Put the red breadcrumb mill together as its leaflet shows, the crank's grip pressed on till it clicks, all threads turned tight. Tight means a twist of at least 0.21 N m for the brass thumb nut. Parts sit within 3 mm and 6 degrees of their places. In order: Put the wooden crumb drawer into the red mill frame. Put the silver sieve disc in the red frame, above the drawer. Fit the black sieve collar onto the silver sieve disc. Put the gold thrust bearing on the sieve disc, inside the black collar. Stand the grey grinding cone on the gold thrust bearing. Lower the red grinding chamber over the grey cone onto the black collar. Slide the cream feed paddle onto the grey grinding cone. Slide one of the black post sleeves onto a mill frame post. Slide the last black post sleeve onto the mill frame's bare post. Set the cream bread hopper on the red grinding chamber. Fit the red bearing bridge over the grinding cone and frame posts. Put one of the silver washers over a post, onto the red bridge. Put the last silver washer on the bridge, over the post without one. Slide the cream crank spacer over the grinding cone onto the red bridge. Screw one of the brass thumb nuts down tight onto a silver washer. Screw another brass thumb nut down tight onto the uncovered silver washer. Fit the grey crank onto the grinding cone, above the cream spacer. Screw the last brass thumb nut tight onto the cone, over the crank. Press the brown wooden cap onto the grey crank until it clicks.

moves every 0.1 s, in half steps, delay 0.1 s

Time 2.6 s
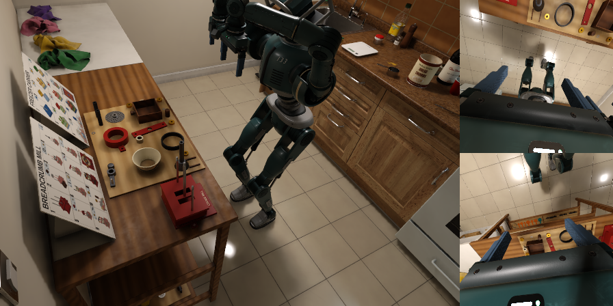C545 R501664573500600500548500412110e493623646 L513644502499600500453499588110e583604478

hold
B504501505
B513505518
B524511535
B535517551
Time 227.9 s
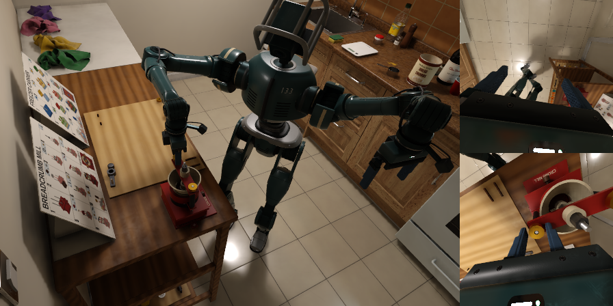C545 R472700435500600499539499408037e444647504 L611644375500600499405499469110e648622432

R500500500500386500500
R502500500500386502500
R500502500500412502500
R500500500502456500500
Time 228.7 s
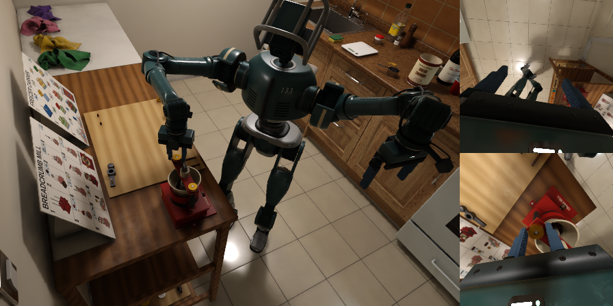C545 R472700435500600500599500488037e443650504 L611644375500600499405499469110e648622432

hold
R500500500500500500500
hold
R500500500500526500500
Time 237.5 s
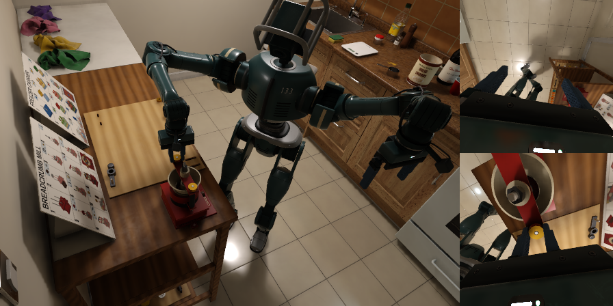C545 R472700434500600500403500474027e445642504 L611644375500600499405499469110e648622432

R500500500498614502500e508480500
R500500500498614502500
R500500500498614502500
R500500500500614500500
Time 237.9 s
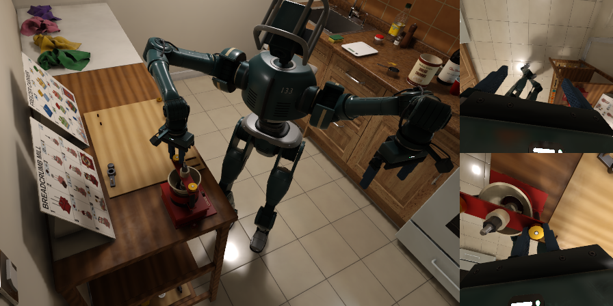C545 R472700434500600499417501556027e447638505 L611644375500600499405499469110e648622432

R500500500500614500500e510480500
R500500500500614500500
R500500500500614500500
R500500500500614500500e512478500
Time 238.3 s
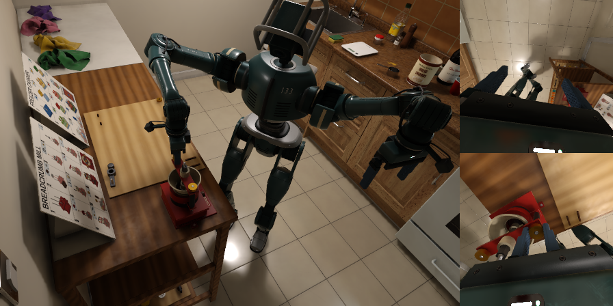C545 R472700434500600499486501599027e448635505 L611644375500600499405499469110e648622432

R500498500498614500500
R500498500498614500500
R498498500498606500500
R498498500498568500500
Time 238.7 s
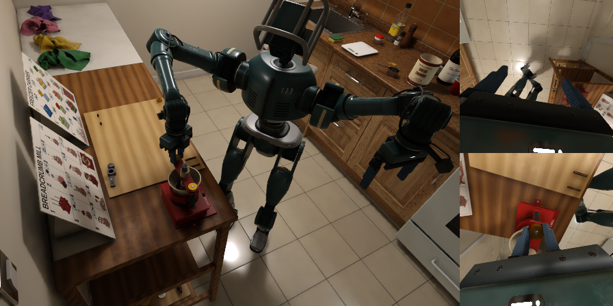C545 R472700435500600500564500577027e451630505 L611644375500600499405499469110e648622432

hold
hold
hold
R498498500498500500510
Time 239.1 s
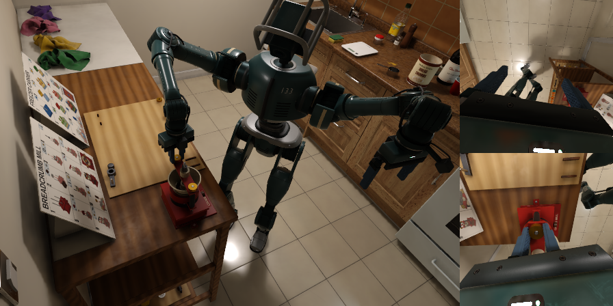C545 R472700435500600500578500562027e452629505 L611644375500600499405499469110e648622432

hold
hold
hold
R502500498500474502500
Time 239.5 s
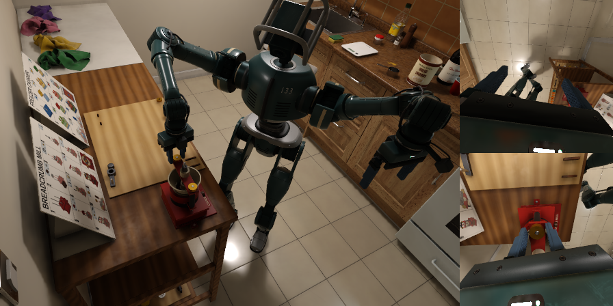C545 R472700435500600499579500562037e452629505 L611644375500600499405499469110e648622432

R502500500500428502500e496508498
R500502500502394500500
R498502500502384500500
R500500500500382500500
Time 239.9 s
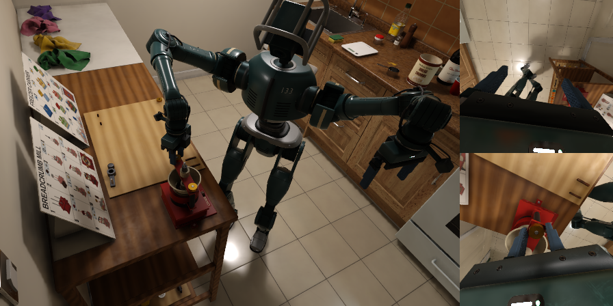C545 R472700434500600499533501594037e450631505 L611644375500600499405499469110e648622432

R500500500500382500500
R500502500500382500500e492516500
R500502500500382502500
R502500500500382502500
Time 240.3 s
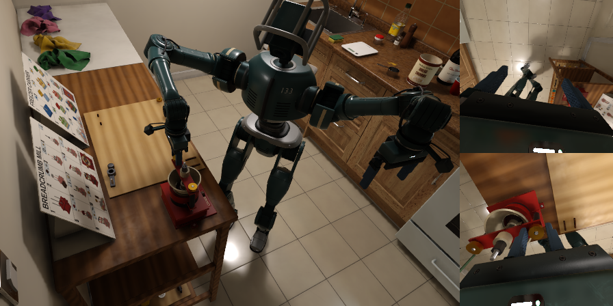C545 R472700434500600499449501586037e448635505 L611644375500600499405499469110e648622432

R500500500502382500500
R500500500502382500500
R500500500500382500500e494514500
R500500500500382500500
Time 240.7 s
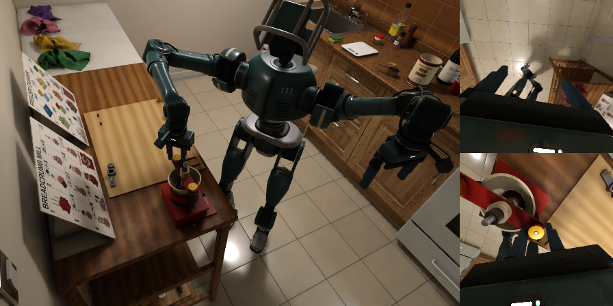C545 R472700434500600499401500516037e446640505 L611644375500600499405499469110e648622432

R500500500500382500500
R500500500500384500500
R500500500500382500500e496510500
R500500500502382500500
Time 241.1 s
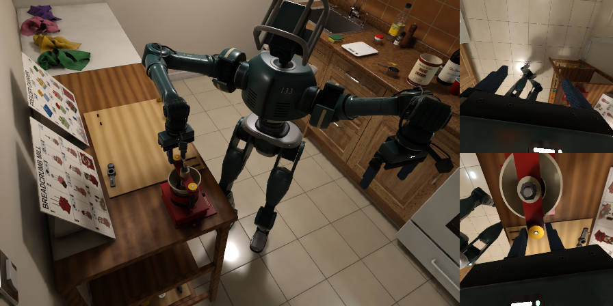C545 R472700434500600499424499435037e445643505 L611644375500600499405499469110e648622432

R500500500502382502500
R500502500500410500500
R500502502500454500500
R500500500
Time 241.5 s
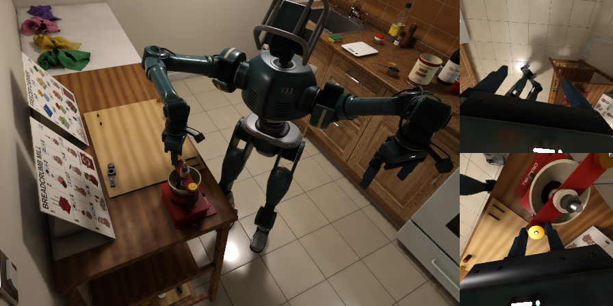C545 R472700434500600499487499401037e444646504 L611644375500600499405499469110e648622432

hold
hold
R500500500500502500463
hold
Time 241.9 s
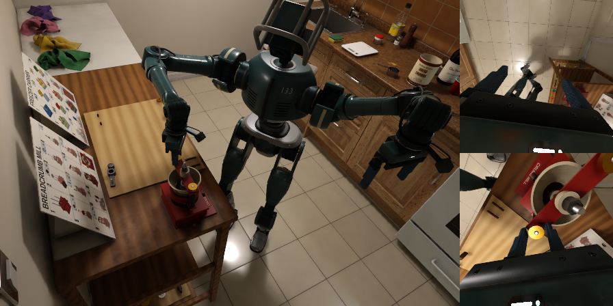C545 R472700434500600499488499401036e444646504 L611644375500600499405499469110e648622432

R500500500500500500500
hold
R500500500500526500500
R500500500500572500500e504488500
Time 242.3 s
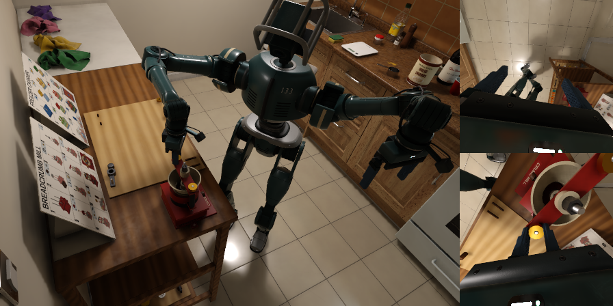C545 R472700434500600499486499401027e444646504 L611644375500600499405499469110e648622432

R500500500500604500500
R500500500498614500500
R500500500498618500500e504484502
R500500500498618500500
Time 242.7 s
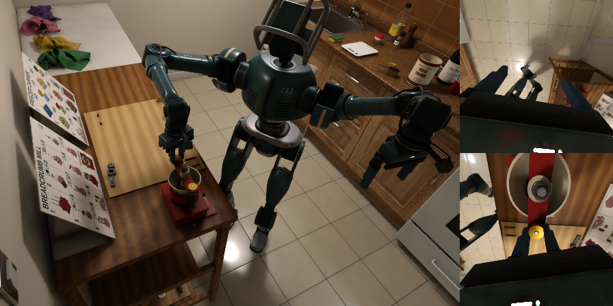C545 R472700435500600500422500437027e445644504 L611644375500600499405499469110e648622432

R500500500498618500500
R500500500498618500500e506482504
R500500500498618500500
R500500500498618500500
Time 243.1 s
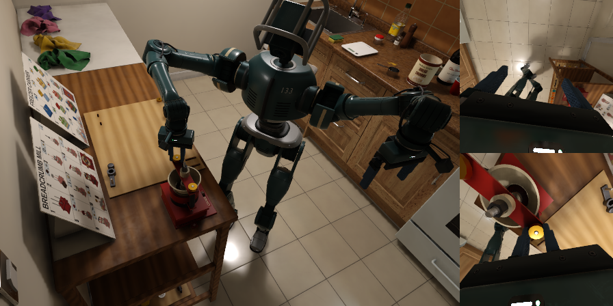C545 R472700435500600500402500519027e446640505 L611644375500600499405499469110e648622432

R500500500498594500500
R498500500500550500500
hold
hold
